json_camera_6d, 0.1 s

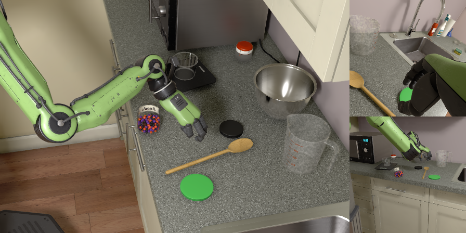R 51 41 1414, 18 66 73, 68 45 -58, 34, tips 15 22 124, 24 71 125, 6 71 125, -10 40 66. Camera 1106, 3 -75 -66
{"arm": {"position": [0.051, 0.041, 1.414], "rotation": [0.709, -0.598, 0.373, 0.682, 0.449, -0.577], "gripper": 0.034, "thumb": [0.015, 0.022, 0.124], "index": [0.024, 0.071, 0.125], "middle": [0.006, 0.071, 0.125], "ring": [-0.010, 0.040, 0.066]}}

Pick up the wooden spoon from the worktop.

{"arm": {"position": [0.055, 0.044, 1.418], "rotation": [0.796, -0.497, 0.345, 0.597, 0.548, -0.587], "gripper": 0.034, "thumb": [0.015, 0.022, 0.124], "index": [0.024, 0.071, 0.125], "middle": [0.006, 0.072, 0.125], "ring": [-0.010, 0.040, 0.065]}}
